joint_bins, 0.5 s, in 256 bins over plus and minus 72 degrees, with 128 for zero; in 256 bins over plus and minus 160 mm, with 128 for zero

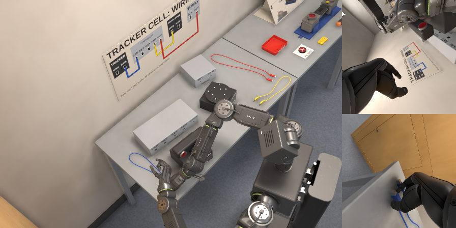R joints 94 5 -118 92 42 -37 36, 520 126 13, 44 -10 -89, 25 97 1, 13, tips 12 21 104, 13 58 106, 5 37 62, -8 34 55, -18 33 50. L joints 97 75 -97 118 -140 -12 152, 554 176 304, 96 -29 -2, 28 94 -20, 15, tips 12 -20 105, 12 -59 106, 5 -37 62, -8 -34 56, -18 -33 50. Torso joints 699. Base. Camera 12 753 1663, 35 -49 -79, -88 -45 -11

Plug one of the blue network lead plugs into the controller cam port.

128 128 128 128 128 127 129 19 129 132 128 128 123 128 128 128 128 128 128 128 128 128 128 128 128 128 128 128 128 128 46 128 128 128 128 128 128 128 128 128 128 128 128 128 128 128 128 128 128 128
